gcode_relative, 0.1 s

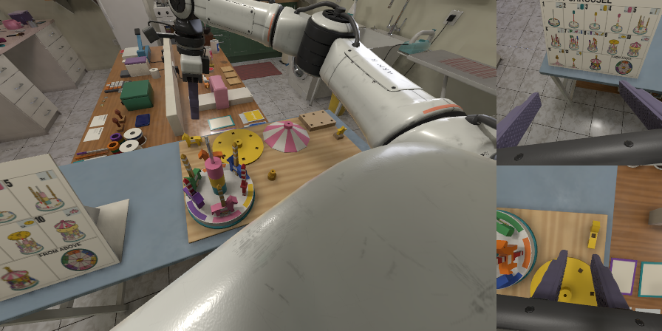R 611 -194 185, 6 18 -98, 92 -40 -2, 38. L 234 420 351, 65 0 -76, 0 -100 0, 128. Base. Head -37 52. Camera 130 -46 497, 49 -38 -78, -61 -80 0

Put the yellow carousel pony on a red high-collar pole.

T1 G91 G1 X10.8 Y5.9 Z-19.8 A0.5 B-0.6 C-0.1 S38.3
